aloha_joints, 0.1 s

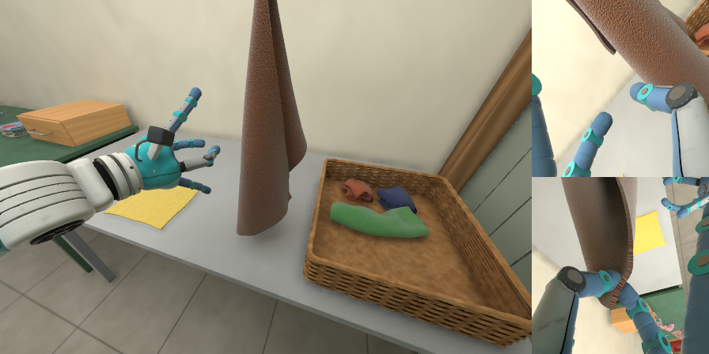R joints 96 17 -42 57 78 -99 -37, 545 25 608, 17 29 -94, -11 95 27, 0, tips 0 -8 120, 83 0 119, 0 3 117, -75 0 122. L joints 8 36 -38 116 -15 -20 137, 475 130 343, 84 -54 -10, -54 -84 -1, 26, tips 0 20 123, 93 0 112, 0 -19 123, -93 0 111. Torso joints 671. Base. Head 3 35. Camera 164 4 501, 81 4 -58, 5 -100 0
[0.144, 0.621, -0.658, 2.030, -0.257, -0.355, 2.394, 0.21, 0.000, 0.020, 0.123, 0.093, 0.000, 0.112, 0.000, -0.019, 0.123, -0.093, 0.000, 0.111, 1.681, 0.292, -0.736, 0.996, 1.369, -1.729, -0.646, 0.00, 0.000, -0.008, 0.120, 0.083, 0.000, 0.119, 0.000, 0.003, 0.117, -0.075, 0.000, 0.122, 0.671, 0.000, 0.000, 0.000, 0.050, 0.619]

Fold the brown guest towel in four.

[0.144, 0.621, -0.659, 2.030, -0.257, -0.355, 2.394, 0.20, 0.000, 0.019, 0.123, 0.096, 0.000, 0.108, 0.000, -0.019, 0.123, -0.096, 0.000, 0.109, 1.682, 0.288, -0.727, 0.972, 1.389, -1.735, -0.745, 0.00, 0.000, 0.010, 0.107, 0.085, 0.000, 0.117, 0.000, -0.018, 0.099, -0.076, 0.000, 0.122, 0.671, 0.000, 0.000, 0.000, 0.050, 0.619]
